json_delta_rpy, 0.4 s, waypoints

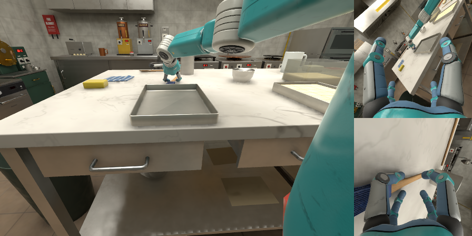R 674 -644 31, 47 -62 -63, -21 -77 60, 49, tips 0 -31 123, 32 0 123, 0 31 124, -32 0 123. L 403 127 226, 13 -99 -7, -99 -13 -2, 126, tips 0 73 123, 73 0 123, 0 -73 123, -73 0 123. Camera 137 -69 184, 59 -67 -45, -75 -66 0

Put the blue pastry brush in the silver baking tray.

{"right": {"position": {"x": -0.4, "y": -0.7, "z": -2.6}, "rotation": {"roll": -0.1, "pitch": 0.0, "yaw": 0.0}, "grip": 0.26, "thumb": {"thumb_x": 0.0, "thumb_y": 8.0, "thumb_z": 0.0}, "index": {"index_x": -7.8, "index_y": 0.0, "index_z": 0.0}, "middle": {"middle_x": 0.0, "middle_y": -9.4, "middle_z": 0.0}, "ring": {"ring_x": 9.4, "ring_y": 0.0, "ring_z": 0.0}}, "left": {"position": {"x": 0.0, "y": 0.1, "z": 0.0}}}
